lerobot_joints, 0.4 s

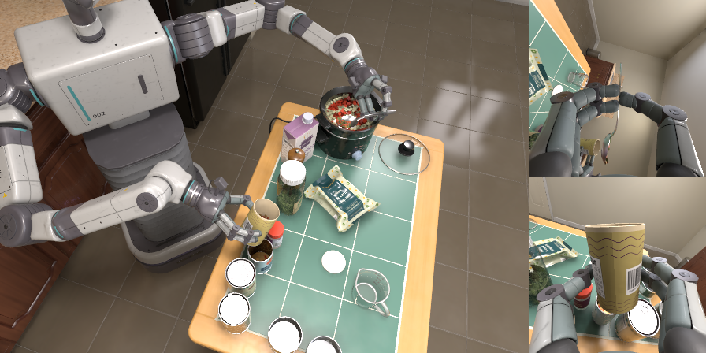R joints 71 15 -58 97 -150 48 -79, 645 177 214, 70 65 -29, 71 -62 33, 55, tips 0 -37 145, 12 35 146, -12 34 146. L joints 127 118 -114 107 -48 20 -43, 548 598 282, 98 -12 -13, 15 19 97, 0, tips 0 9 130, 12 -5 130, -12 -5 129. Torso joints 216. Camera 978 16 999, -47 26 -84, 46 89 1
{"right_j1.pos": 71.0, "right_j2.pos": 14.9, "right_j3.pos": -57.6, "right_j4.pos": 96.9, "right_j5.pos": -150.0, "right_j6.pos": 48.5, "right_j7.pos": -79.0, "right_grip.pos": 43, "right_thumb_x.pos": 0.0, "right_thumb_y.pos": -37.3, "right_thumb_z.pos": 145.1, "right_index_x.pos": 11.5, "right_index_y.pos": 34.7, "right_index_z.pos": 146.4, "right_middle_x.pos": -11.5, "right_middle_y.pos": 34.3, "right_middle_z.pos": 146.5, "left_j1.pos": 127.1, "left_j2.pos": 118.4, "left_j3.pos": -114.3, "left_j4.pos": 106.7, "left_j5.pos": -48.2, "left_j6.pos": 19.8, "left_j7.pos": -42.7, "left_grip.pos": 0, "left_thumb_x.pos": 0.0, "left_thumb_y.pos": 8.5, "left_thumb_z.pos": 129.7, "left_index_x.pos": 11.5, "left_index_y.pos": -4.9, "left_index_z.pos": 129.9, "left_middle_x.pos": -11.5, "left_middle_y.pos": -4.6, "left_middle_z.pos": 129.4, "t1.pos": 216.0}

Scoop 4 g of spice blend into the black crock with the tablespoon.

{"right_j1.pos": 70.9, "right_j2.pos": 15.1, "right_j3.pos": -57.7, "right_j4.pos": 97.0, "right_j5.pos": -150.0, "right_j6.pos": 48.5, "right_j7.pos": -79.0, "right_grip.pos": 32, "right_thumb_x.pos": 0.0, "right_thumb_y.pos": -16.9, "right_thumb_z.pos": 140.4, "right_index_x.pos": 11.5, "right_index_y.pos": 18.1, "right_index_z.pos": 143.4, "right_middle_x.pos": -11.5, "right_middle_y.pos": 17.8, "right_middle_z.pos": 143.4, "left_j1.pos": 138.6, "left_j2.pos": 122.8, "left_j3.pos": -120.2, "left_j4.pos": 94.6, "left_j5.pos": -38.3, "left_j6.pos": 40.1, "left_j7.pos": -60.5, "left_grip.pos": 0, "left_thumb_x.pos": 0.0, "left_thumb_y.pos": -11.4, "left_thumb_z.pos": 115.5, "left_index_x.pos": 11.5, "left_index_y.pos": 10.1, "left_index_z.pos": 120.5, "left_middle_x.pos": -11.5, "left_middle_y.pos": 16.4, "left_middle_z.pos": 109.4, "t1.pos": 216.2}
